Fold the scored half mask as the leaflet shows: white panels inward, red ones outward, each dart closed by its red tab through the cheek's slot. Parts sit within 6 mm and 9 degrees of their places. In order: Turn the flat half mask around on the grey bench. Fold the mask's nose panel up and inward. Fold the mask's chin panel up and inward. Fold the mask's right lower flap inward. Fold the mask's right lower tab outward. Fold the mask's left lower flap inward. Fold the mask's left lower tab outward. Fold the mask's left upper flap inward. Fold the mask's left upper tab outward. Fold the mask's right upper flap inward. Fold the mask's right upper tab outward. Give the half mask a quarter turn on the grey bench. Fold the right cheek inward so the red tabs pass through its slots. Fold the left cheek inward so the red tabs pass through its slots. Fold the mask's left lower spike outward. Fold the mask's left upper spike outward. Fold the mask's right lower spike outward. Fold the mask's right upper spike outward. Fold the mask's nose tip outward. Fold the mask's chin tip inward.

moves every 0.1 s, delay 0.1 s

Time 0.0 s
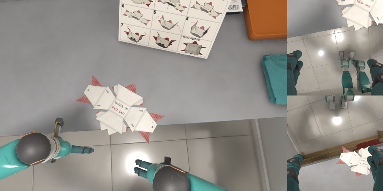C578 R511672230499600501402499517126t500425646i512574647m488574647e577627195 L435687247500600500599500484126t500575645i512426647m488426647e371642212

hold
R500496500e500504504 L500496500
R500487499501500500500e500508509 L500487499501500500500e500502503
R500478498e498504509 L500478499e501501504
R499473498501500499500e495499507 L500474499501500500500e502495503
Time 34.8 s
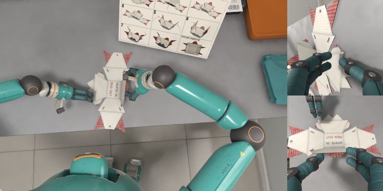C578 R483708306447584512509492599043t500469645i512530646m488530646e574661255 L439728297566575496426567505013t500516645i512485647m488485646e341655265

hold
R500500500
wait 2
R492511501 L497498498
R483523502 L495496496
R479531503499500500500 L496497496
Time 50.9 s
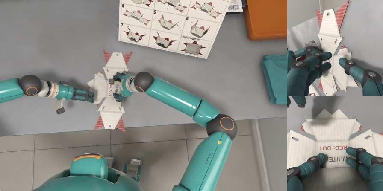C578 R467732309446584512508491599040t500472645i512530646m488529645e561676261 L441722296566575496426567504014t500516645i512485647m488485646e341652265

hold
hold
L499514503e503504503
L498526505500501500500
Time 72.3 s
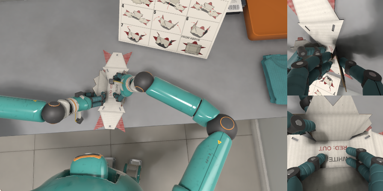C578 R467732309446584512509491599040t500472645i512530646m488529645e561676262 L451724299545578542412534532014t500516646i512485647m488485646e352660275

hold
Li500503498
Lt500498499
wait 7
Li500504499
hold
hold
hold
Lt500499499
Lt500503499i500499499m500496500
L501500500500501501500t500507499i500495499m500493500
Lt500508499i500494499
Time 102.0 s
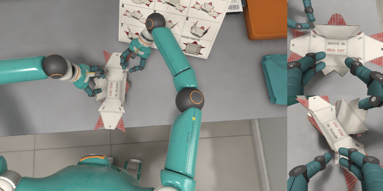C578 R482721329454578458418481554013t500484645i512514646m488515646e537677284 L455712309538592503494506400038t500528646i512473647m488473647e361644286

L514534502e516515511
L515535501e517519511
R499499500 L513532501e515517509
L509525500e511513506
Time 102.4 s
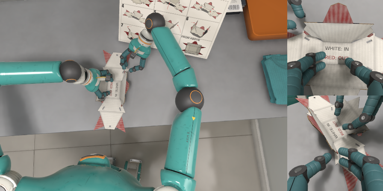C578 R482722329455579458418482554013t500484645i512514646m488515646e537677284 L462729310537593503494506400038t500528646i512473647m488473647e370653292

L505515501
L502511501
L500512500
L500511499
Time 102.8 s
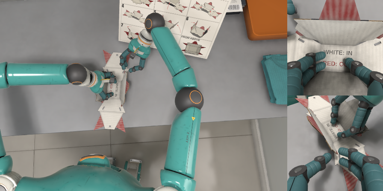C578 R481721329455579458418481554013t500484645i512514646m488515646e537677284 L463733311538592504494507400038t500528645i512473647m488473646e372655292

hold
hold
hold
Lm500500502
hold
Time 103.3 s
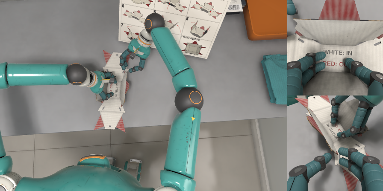C578 R481722329455579458418482554013t500484645i512514646m488515646e536677284 L463733310538592504494507400038t500528645i512473647m488473646e372655292

R501499502
R500499502 Lt500500501
hold
hold
R501500502
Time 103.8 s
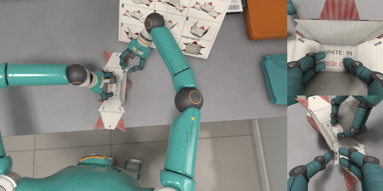C578 R481721329455579458418481554013t500484645i512514646m488515646e536677284 L463733310538592504495507400038t500528645i512473647m488473646e372655292

Lm500499502
R499502500
R498507498499500499500
R497510496
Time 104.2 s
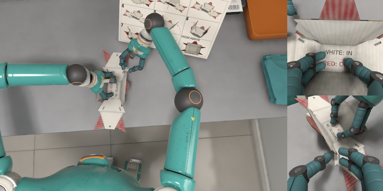C578 R481722329455579458418482554013t500484645i512514646m488515646e536677284 L463733311538592504495507400038t500528645i512473647m488473646e372655292

R495511496 Lm500499502
R495510496
R495510496
R497508497t500505500i500496500m500496500
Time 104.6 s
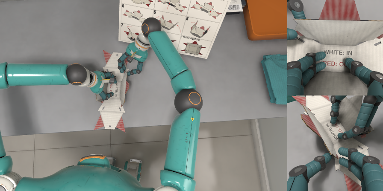C578 R479726327456579458418483554013t500484645i512514646m488515646e536680284 L463733311538592505495507400038t500528645i512473647m488473646e372655292

L500511499499500500500
Rt500505500i500496500m500496500
R500500501t500505500i500496500m500501500 Lm500498502
Rt500500499i500496500
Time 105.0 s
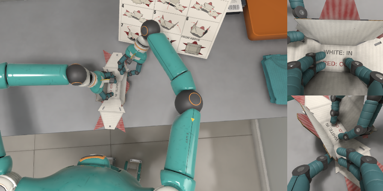C578 R478728326456579458418483554005t500489646i512511646m488512647e537681283 L463733311538592505495507400038t500528645i512473647m488473646e372655292

Rt500499500i500496500
Ri500495500
Rt500505499i500499499m500497499
Rt500511495i500495497m500492497 Lt500499501m500498503
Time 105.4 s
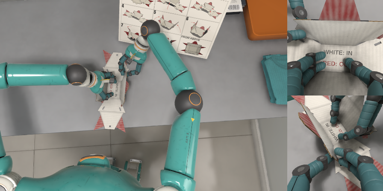C578 R478728326455579458418483554004t500489646i512506646m488514646e537681283 L463733311538592505495507400038t500528645i512473647m488473646e372655292

Rt500516493i500492496m500488496
Rt500510496i500494497m500491497
Ri500492497m500494498 Lm500497502
Ri500491496m500497499
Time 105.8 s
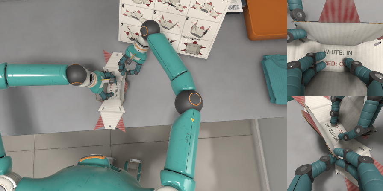C578 R478728326456579458418483554000t500495644i512505645m488507644e537681283 L463732311538592505495508400038t500528646i512473647m488474647e372655292

hold
Rt500508496i500491496
hold
Rt500504498i500495498m500499500 Lm500496501
R501500502t500499500i500500501m500499500 Lt500499500
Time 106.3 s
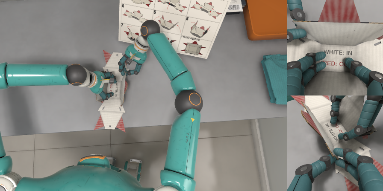C578 R478728326456579458418483554000t500495644i512505645m488507645e537681283 L463732310538592505495508400038t500528646i512473647m488474647e372655292

Rt500498500i500502500m500501500
Rt500498500i500503500m500503500
Rt500497500i500504500m500504500 L500511500t500501500
Rt500493500i500506500m500507500
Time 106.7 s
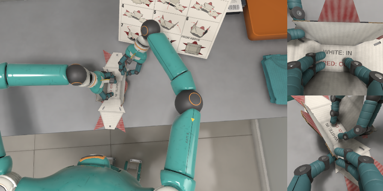C578 R478728326455579458418483554000t500493644i512507646m488509645e537681283 L463733310538592505495507400037t500527646i512473647m488473646e372655292

Rt500493501i500506501m500507501
Rm500504501
Ri500503500m500500501
Rt500498500i500502500m500499501
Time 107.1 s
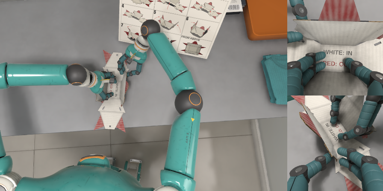C578 R478727326455579458418483554012t500485645i512513647m488516646e537681283 L463733310538592505495507400038t500528645i512473647m488473646e372655292

hold
Rt500499500
R502498502
R504493505
R507490505498504498500
R508490502494510495500
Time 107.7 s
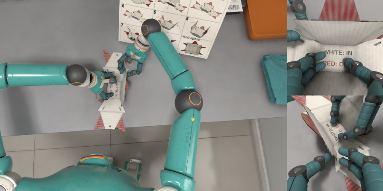C578 R479726327456579458418483554014t500484645i512515646m488515647e537680284 L463733310538592505495507400038t500528645i512473647m488473646e372655292

R509491497490518490500e513493498
R507495491485526485500e518495495
R504501488486526486500e518500494
R499508489491516492500e512505495
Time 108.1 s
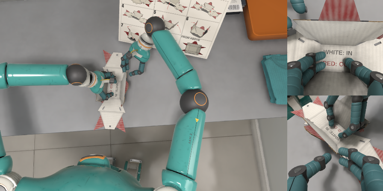C578 R482722325456579458434503575014t500484645i512515646m488515647e542678283 L463733310538592505495507400038t500528645i512473647m488473646e372655292

R497509494500500501500
R498507500509482510500
R500503504515471515500 Lm500496503
R500503504517468517500m500501500
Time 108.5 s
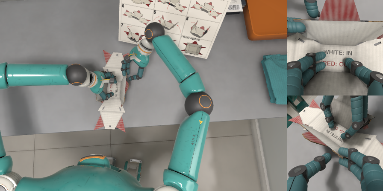C578 R482724322455579458435504576013t500484645i512515646m488514647e545680281 L463733310538592505495507400038t500528645i512473647m488473646e372655292

R500503504518468518500
R499502504518468518500
R498501503517469516500
R498500502516471515500m500503501e496499502 Lm500495502
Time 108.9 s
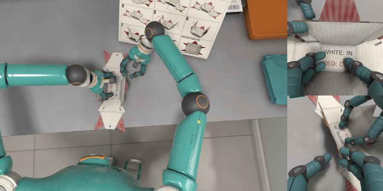C578 R482725324455579458412468534014t500484645i512517647m488513646e542682282 L463733311538592505495508400038t500529645i512473647m488474647e372655292

R500497503510481510500i500497499
R504492506501497501500m500504501 Lm500494502
R503491511494511494500i500496499m500504501
R497495516490518490500i500499500
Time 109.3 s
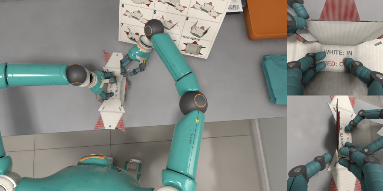C578 R482724325456579458412453506014t500484645i512516647m488514646e541681282 L463733311538592505495508400038t500528645i512473647m488473647e372655292

R494498514491516491500m500500501 Lt500500501
R496500508495509496500m500499499
R500501503499503499500i500501500m500498499
hold
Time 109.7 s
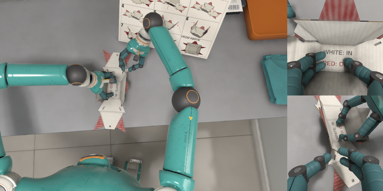C578 R480722330455579457411465529014t500484645i512514646m488516647e534677285 L463733310538592505495507400038t500528646i512473647m488473646e372655292

hold
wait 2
R500502501
hold
hold
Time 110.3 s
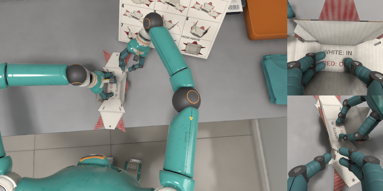C578 R480722330455579458411465529014t500484645i512515646m488515646e534677285 L463733310538592505495507400038t500528646i512473647m488473646e372655292

hold
R498503500498503496500 Lt500501500
R496506498496506493500
R494508496497505495500
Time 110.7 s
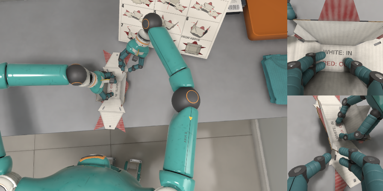C578 R479723329458580458411471534014t500484645i512515646m488515646e533678285 L463733310538592505495507400038t500528645i512473647m488473646e372655292

R495510496
R496511496
R496510495499501499500 Lt500501501
R498505495496508496500
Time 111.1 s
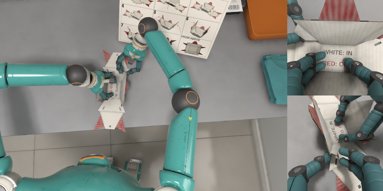C578 R477727327458580458411472536014t500484645i512515646m488515646e534680284 L463733310538592505495508400038t500528645i512473647m488473646e372655292

R501501494492516492500
R502498494490519490500e512498498
R502498494490518491500e511497498 Lm500494503
R501499496494511494500
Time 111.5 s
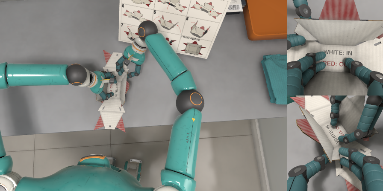C578 R477727324458581458419488558015t500484645i512515646m488516647e538681283 L463733310538592505495507400038t500528645i512473647m488473646e372655292

R501500499499502500500
R501500499506490510500m500498500
R502500498511480518500
R502499497512479516500
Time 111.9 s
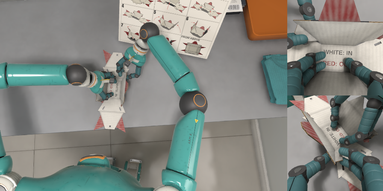C578 R478726323455579458418481554015t500484645i512515646m488516647e541681282 L463733311538592505495508400038t500528646i512473647m488473647e372655292

R501498496510483511500
R501498496506489506500m500498500
R501499495503494503500 Lm500493502
R501499495
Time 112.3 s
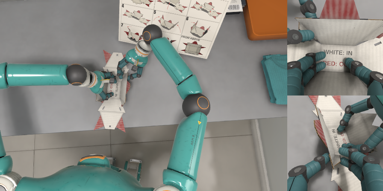C578 R478725320452577458412462530015t500484645i512515646m488516647e544684280 L463733311538592505495508400038t500528646i512473647m488473647e372655292

R501498495m500497499
hold
hold
Rt500501500
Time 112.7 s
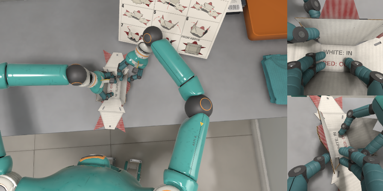C578 R478724319452577458412462530015t500483645i512515646m488516647e546684280 L463733310538592505495507400038t500528646i512473647m488473647e372655292

Rm500497498
hold
Lm500493502
Rt500502500m500497499
hold
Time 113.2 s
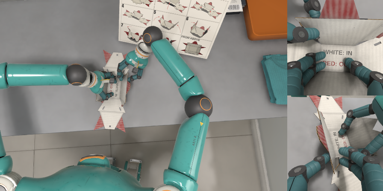C578 R478725319452577458412462530015t500483646i512515646m488515646e546684280 L463733310538592505495507400038t500528646i512473647m488473647e372655292

hold
hold
Rm500496499
Rt500502499
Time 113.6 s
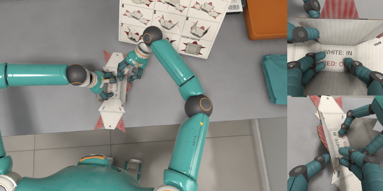C578 R478724319452577458412462530015t500484646i512515646m488516647e546684280 L463733310538592505495507400038t500528646i512473647m488473646e372655292

hold
hold
hold
Lt500502500
hold
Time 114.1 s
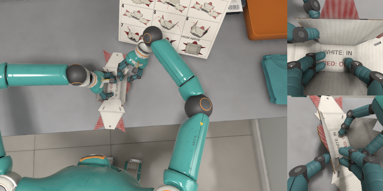C578 R478724319452577458412462530014t500484646i512515646m488515647e546684280 L463733310538592505495507400038t500528645i512473647m488473646e372655292

Rm500496499
Lm500493503
hold
Lt500501501
Rt500501499
Lm500492503
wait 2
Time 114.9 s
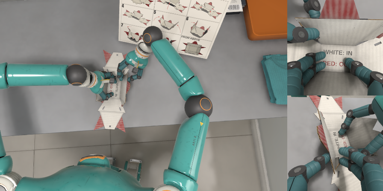C578 R478724319452577458412462530014t500483645i512515646m488515647e546684280 L463733310538592505495508400038t500528645i512473647m488473646e372655292

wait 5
Rt500502499 Lt500501501
hold
hold
Rt500503500 Lt500502501
hold
Rm500496498
hold
hold
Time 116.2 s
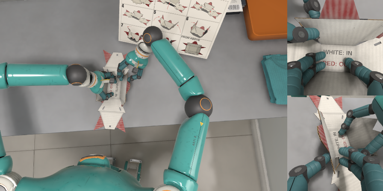C578 R478724319452577458412462530014t500484646i512515646m488515647e546684280 L463733310538592505495508400038t500528646i512473647m488473647e372655292

hold
hold
Rm500496499
Rt500502499
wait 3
Rt500501499
Lm500492502
hold
Rt500502500
hold
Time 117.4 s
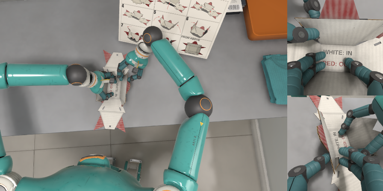C578 R478724319452577458412462530014t500484645i512515646m488515647e546684280 L463733310538592505495507400038t500528646i512473647m488473646e372655292

hold
Lt500503501m500492503
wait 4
Rt500502499
hold
hold
hold
Rt500497499i500504500m500501499
R500501502499501500500t500493499i500507500m500505499
R499500502499502499500t500493499m500506499
R498500502498502498500t500495500m500506499
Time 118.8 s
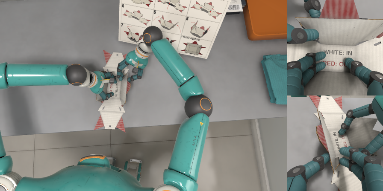C578 R478725319452577458413463531022t500479645i512519646m488518646e546684280 L463733310538592505495508400038t500528646i512473647m488473647e372655292

R499500503498502499500t500498501m500503501
R499500503498502499500t500500501 Lm500491502
R499499503499502499500
R502495504499502499500 Lt500503501
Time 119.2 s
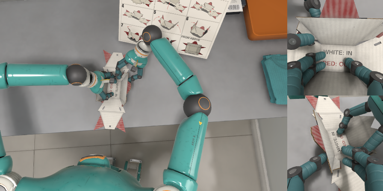C578 R478724320452577458413465534029t500476645i512522646m488522646e544684280 L463733310538592505495508400038t500528646i512473647m488473647e372655292

R506491505
R508488505500500500500
R507489505
R505494503
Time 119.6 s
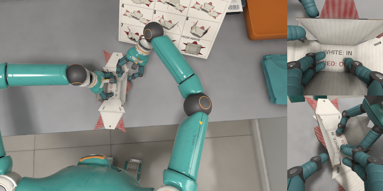C578 R479720321452577458413466536028t500477645i512522646m488522647e545682281 L463733310538592505495507400038t500528645i512473647m488473646e372655292

hold
hold
hold
R500502501 L499512500
R500503501e498494499 L499513499t500504501e503502500
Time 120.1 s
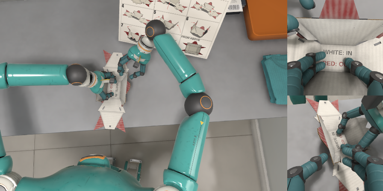C578 R481719321452577458413466536028t500477645i512522646m488522647e545681281 L463733310538592505495507400038t500528645i512473647m488473646e372655292

Re494490497 Le505499498
Re491487495 Lm500492503e507498496
Re488486494 Le508497495
R500503501e485484493 Le509496493
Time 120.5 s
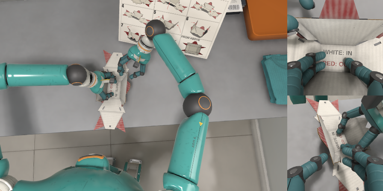C578 R480719321453577458413466536028t500477645i512522646m488522647e543677280 L463733310538592505495507400038t500528645i512473647m488473646e373653291

R500502501e483484493 L500513499e509497492
R500501501e483485494 L500512499e508499493
R501500502e486488495 L500511499e506500494
R501500501e492493497 L500510499e504502496
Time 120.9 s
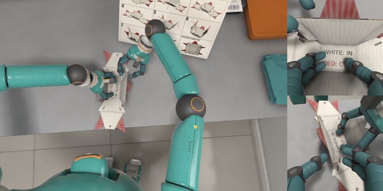C578 R480719322452577458413466536028t500477645i512522646m488522647e536670277 L463733311538592505495508400038t500529645i512473647m488473647e376648288

R501501501 L499511499
Lt500503501
R500500502 Lm500490503
hold
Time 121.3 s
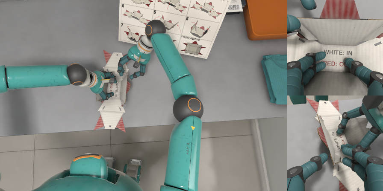C578 R481719321453577458413466536028t500477645i512522646m488522647e533668276 L463733311538592505495508400038t500529645i512473647m488474647e377647287

hold
R510493494505499500500t500505500i500495500m500495500
R520487486509497500500 Lt500502501
R525486481512496499500t500505500i500495500m500495500
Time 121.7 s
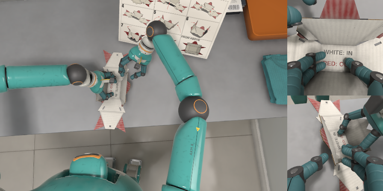C578 R483717320453580461412465533023t500479645i512520647m488520647e538668275 L463733311538592505495508400038t500529646i512473647m488474647e377647287

R519489478516495499500t500501500i500499500m500499500 Lm500489502
R514491476519494499500t500507498i500495499m500495499
R510493473522493499500t500501500i500499500m500499500
R506495471525492499500t500505499i500496499m500496499
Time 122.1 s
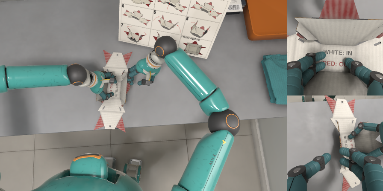C578 R491712310457588480410460516014t500485645i512515646m488515646e560668265 L463733310538592505495507400038t500528645i512473647m488473646e377647287

R502499468528491498500t500499501i500500501m500500501e539493467
R498502466532489498500 Lm500490503
R494505465533489498500 Lt500503501
R488510468531489498500
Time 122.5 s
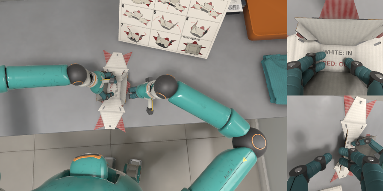C578 R492712297461590517408463485013t500485645i512515647m488515647e577665250 L463733310538592505495507400038t500528645i512473647m488473646e377647287

R481516473528490499500m500500499
R475521482522493499500
R473522492515495499500
R482515498508497500500
